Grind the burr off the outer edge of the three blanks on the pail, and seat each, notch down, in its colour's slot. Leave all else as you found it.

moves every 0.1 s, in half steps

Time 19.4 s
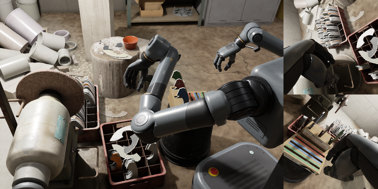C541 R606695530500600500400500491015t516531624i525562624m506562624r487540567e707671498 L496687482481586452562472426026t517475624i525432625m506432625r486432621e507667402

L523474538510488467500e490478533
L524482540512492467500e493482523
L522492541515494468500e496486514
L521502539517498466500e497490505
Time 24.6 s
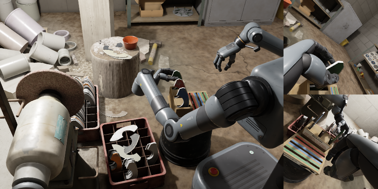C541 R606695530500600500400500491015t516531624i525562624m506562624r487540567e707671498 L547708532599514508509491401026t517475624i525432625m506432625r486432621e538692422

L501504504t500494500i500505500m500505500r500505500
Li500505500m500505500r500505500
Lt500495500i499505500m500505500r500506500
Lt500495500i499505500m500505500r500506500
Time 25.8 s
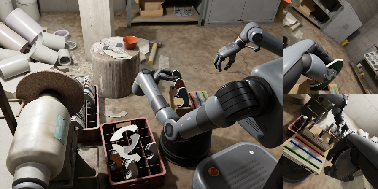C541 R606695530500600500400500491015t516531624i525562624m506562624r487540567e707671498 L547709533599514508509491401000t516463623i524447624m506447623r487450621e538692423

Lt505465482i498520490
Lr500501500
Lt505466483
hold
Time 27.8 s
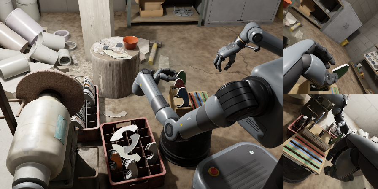C541 R606695530500600500400500491015t516531624i525562624m506562624r487540567e707671498 L547709533599514508509491401021t516473623i525435624m506435625r486435621e538692423

L497498500
L492498499m500499500
L492498499
L494498499
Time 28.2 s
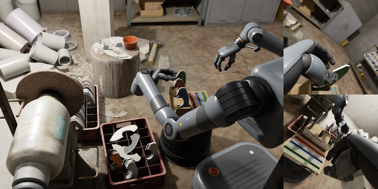C541 R606695530500600500400500491015t516531624i525562624m506562624r487540567e707671498 L546708533599514508509491401021t516472624i525435624m506434625r486435621e538691423

hold
hold
hold
hold
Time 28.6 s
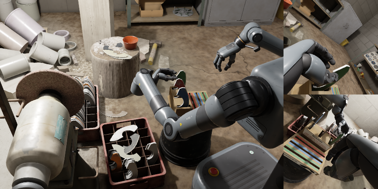C541 R606695530500600500400500491015t516531624i525562624m506562624r487540567e707671498 L546708533599514508509491401021t516472624i525435624m506434625r486435621e537691423

Lt500494500i500504500m500505500r500505500
hold
Lt500494500i500504500m500505500r500505500
Lt500494500i500504500m500505500r500505500
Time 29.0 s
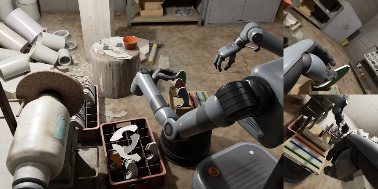C541 R606695530500600500400500491015t516531624i525562624m506562624r487540567e707671498 L546708533599514508509491401010t516465624i525439624m506440625r486440621e537691423

Lt500494500i500504500m500505500r500505500
Lt500498500i500505500m500506500r500505500
Lt500500499i500505500m500506500r500505500
Li500505500m500505500r500505500
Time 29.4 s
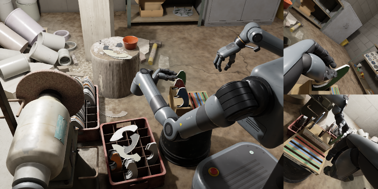C541 R606695530500600500400500491015t516531624i525562624m506562624r487540567e707671498 L546708533599514508509491401002t516464624i524445625m506447625r487446621e537691423

Lt501496499i500503500m500501499r500504500
Lt501490498i500502499m500501499r500504500
hold
Lt501491498i500501499
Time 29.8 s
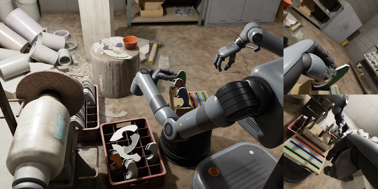C541 R606695530500600500400500491015t516531624i525562624m506562624r487540567e707671498 L546708533599514508509491401000t517461624i524447624m506448624r487451621e537691423

L501500502
Lt501493498
hold
hold
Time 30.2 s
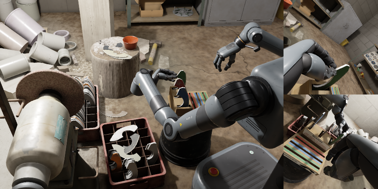C541 R606695530500600500400500491015t516531624i525562624m506562624r487540567e707671498 L546708533599514508509491401000t517460624i524447624m506448624r487451621e537691423

hold
hold
hold
hold
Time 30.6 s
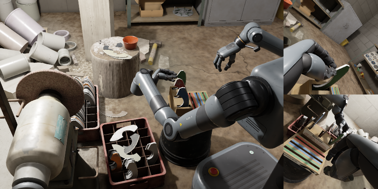C541 R606695530500600500400500491015t516531624i525562624m506562624r487540567e707671498 L546708533599514508509491401000t517460624i524447624m506448624r487451621e537691423

hold
hold
hold
Lt500498499i500498500m500497500r500496500
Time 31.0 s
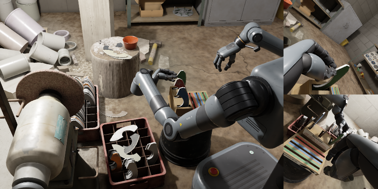C541 R606695530500600500400500491015t516531624i525562624m506562624r487540567e707671498 L546708533599514508509491401000t517460624i524447624m506448624r487451621e537691423

Lt500506500i501492501m500491501r499492500
Lt500512500i501488501m500487501r498482501
Lt500512500m500490500r499487500
hold
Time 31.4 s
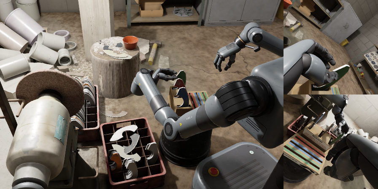C541 R606695530500600500400500491015t516531624i525562624m506562624r487540567e707671498 L546708533599514508509491401019t517471623i525436625m506436625r486435621e537691423

Lt500503500
hold
hold
hold
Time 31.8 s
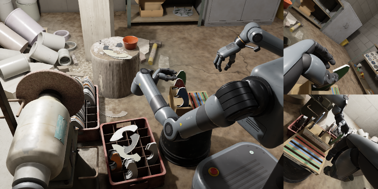C541 R606695530500600500400500491015t516531624i525562624m506562624r487540567e707671498 L546708533599514508509491401021t517472623i525435625m506435624r486434621e537691423

hold
L497500500
L500500500
L513500500
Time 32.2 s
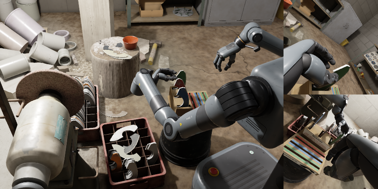C541 R606695530500600500400500491015t516531624i525562624m506562624r487540567e707671498 L546708533599514508509491401021t517472623i525435625m506435624r486434621e537691423

L527502502
L531502501
L530502502
L518502501
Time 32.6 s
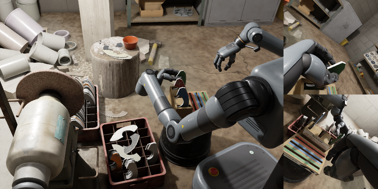C541 R606695530500600500400500491015t516531624i525562624m506562624r487540567e707671498 L552709533599514508509491401021t517472623i525435625m506435624r486434621e540693422

hold
L500500500
hold
hold
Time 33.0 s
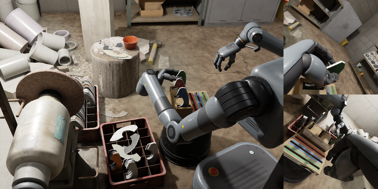C541 R606695530500600500400500491015t516531624i525562624m506562624r487540567e707671498 L553709533599514508509491401021t517472623i525435625m506435624r486434621e540693421

Lt500497500i500503500m500502500r500503500
Lt500495500i499506500m500505500r500505500
Lt500495500r500505500
Lt500495500i499506500m500505500r500505500
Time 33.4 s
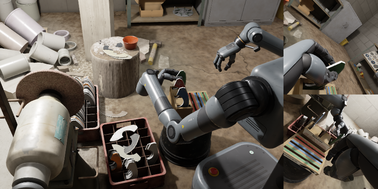C541 R606695530500600500400500491015t516531624i525562624m506562624r487540567e707671498 L553709533599514508509491401011t517468623i525440625m506439624r486439621e540693422

Lt500496500i499506500m500505500r500505500
Lt500496500i499506499m500505500r500506500
Lt500496500i499506499m500505500r501506500
Lt500501500i500501500m500505500r500505500
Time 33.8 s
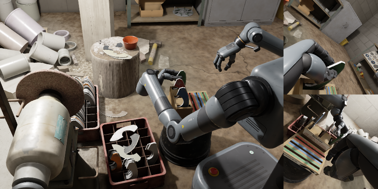C541 R606695530500600500400500491015t516531624i525562624m506562624r487540567e707671498 L553709533599514508509491401003t517465624i524446625m506445625r487446621e540693422

Lt501495499i500503499m500501500r500505500
Lt502480492i499511495m500503497
Lt504468485i499517492m500506496
Lt505465482i498520490m500509495
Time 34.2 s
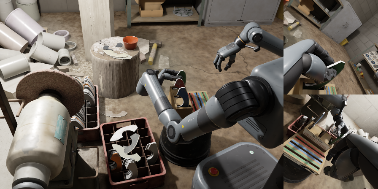C541 R606695530500600500400500491015t516531624i525562624m506562624r487540567e707671498 L553709533599514508509491401000t517462623i524446625m506446624r487450621e540693421

Li498521489m500510495r500501499
Lr500502499
hold
hold
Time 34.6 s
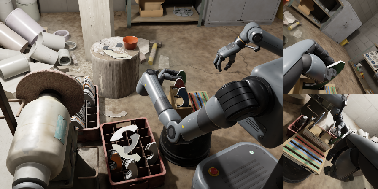C541 R606695530500600500400500491015t516531624i525562624m506562624r487540567e707671498 L553709533599514508510491401000t517462623i524446624m506446624r487451621e540693421

Lr500505498
hold
hold
hold
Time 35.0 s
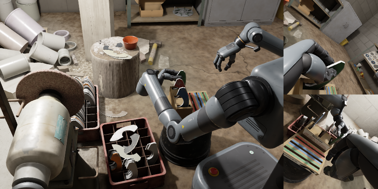C541 R606695530500600500400500491015t516531624i525562624m506562624r487540567e707671498 L553709533599514508510491401000t517462623i524447624m506447624r487451621e540693421

hold
hold
hold
hold
